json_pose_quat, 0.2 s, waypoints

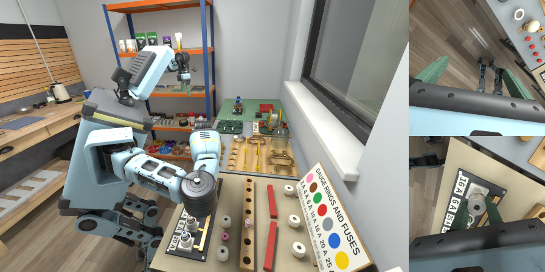R 393 -242 927, 0 0 -100, 100 3 0, 33. L 479 282 1157, 0 0 -100, 0 -100 0, 110. Base. Camera 164 -874 1461, 30 83 -47, 93 -37 -6
{"right": {"position": [0.393, -0.242, 0.927], "rotation": [0.001, -0.695, -0.719, 0.001], "gripper": 0.033}, "left": {"position": [0.479, 0.282, 1.157], "rotation": [0.000, 1.000, 0.001, 0.000], "gripper": 0.110}, "base": [0.000, 0.000, 0.000]}

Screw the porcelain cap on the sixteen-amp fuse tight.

{"right": {"position": [0.393, -0.242, 0.928], "rotation": [0.001, -0.701, -0.713, 0.001], "gripper": 0.000}}
